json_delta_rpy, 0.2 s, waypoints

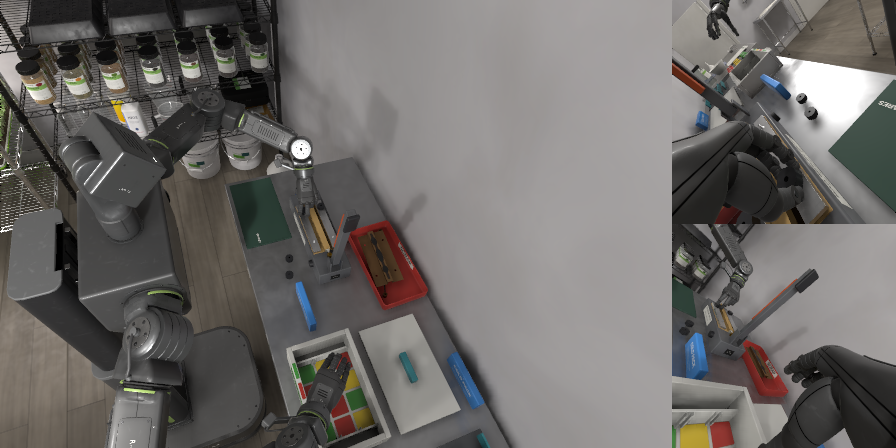R 366 -340 1041, 31 33 -89, 61 65 45, 81, tips 13 -11 103, 18 89 104, 3 89 105, -11 90 102, -24 88 86. L 490 212 934, 0 0 -100, 14 99 0, 14, tips 15 -28 104, 24 -52 105, 4 -55 104, -9 -36 47, -18 -35 43. Base. Camera 232 -575 1978, 26 54 -80, 93 -35 7

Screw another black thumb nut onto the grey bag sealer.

{"right": {"position": {"x": -0.9, "y": 0.3, "z": 0.4}, "thumb": {"thumb_x": 0.1, "thumb_y": 0.4, "thumb_z": 0.4}, "index": {"index_x": 0.0, "index_y": 0.1, "index_z": 0.0}, "middle": {"middle_x": 0.0, "middle_y": 0.2, "middle_z": 0.0}, "ring": {"ring_x": 0.0, "ring_y": 0.2, "ring_z": -0.1}, "little": {"little_x": 0.1, "little_y": 0.2, "little_z": 0.1}}, "left": {"position": {"x": 0.8, "y": -0.4, "z": 1.5}, "rotation": {"roll": -0.3, "pitch": -0.2, "yaw": -1.2}, "grip": 0.01, "thumb": {"thumb_x": 3.2, "thumb_y": -23.8, "thumb_z": -10.6}, "index": {"index_x": -6.2, "index_y": 17.5, "index_z": -7.3}, "middle": {"middle_x": 0.4, "middle_y": 11.0, "middle_z": -4.9}, "ring": {"ring_x": -0.5, "ring_y": 0.5, "ring_z": 0.4}, "little": {"little_x": 0.3, "little_y": 0.0, "little_z": 0.0}}}
